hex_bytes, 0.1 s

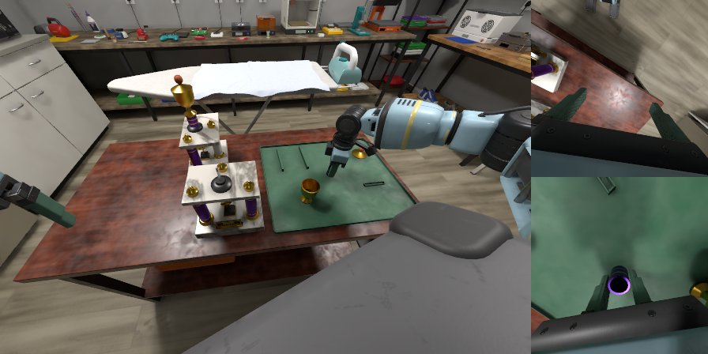R 250 487 455, 1 100 1, -31 1 -95, 31. L -387 270 113, 0 100 0, -90 0 -44, 110. Base. Head -26 49. Camera 516, 0 76 65, 100 0 0

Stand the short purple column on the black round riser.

7ED8137748017FF7E3C28800800800800800800000800800800800800
